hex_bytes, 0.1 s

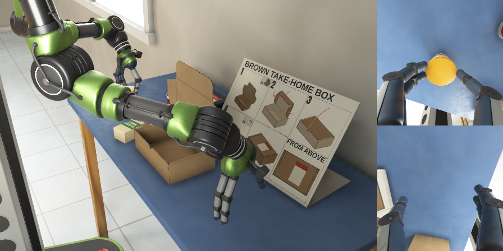R 118 610 738, 12 99 -1, -73 8 -68, 126, tips 0 -75 146, 12 74 147, -12 74 147. L -245 639 1465, -1 100 1, 77 2 -64, 56, tips 0 40 145, 12 -32 147, -12 -34 147. Base. Camera 1528, -1 49 87, 100 1 0

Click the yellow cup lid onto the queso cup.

80080080080080080000080080080080080080080080080080080282E800800800ACC800800800800800800800800800800800800
